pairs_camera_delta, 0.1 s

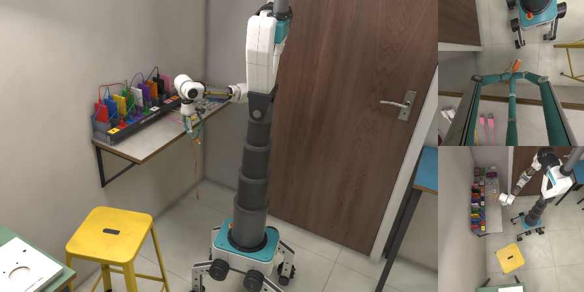R -120 -47 1853, 12 79 61, -88 37 -29, 1, tips 0 -6 200, 6 5 200, -3 6 199. Base. Camera 1737, 4 -85 -52

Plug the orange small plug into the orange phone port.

position x=+0 y=+0 z=+0 grip=-1 thumb thumb_x=+0 thumb_y=+9 thumb_z=-3 index index_x=-7 index_y=-6 index_z=-3 middle middle_x=+3 middle_y=-6 middle_z=-2 | base forward=+0 left=+0 turn_left=+0.0
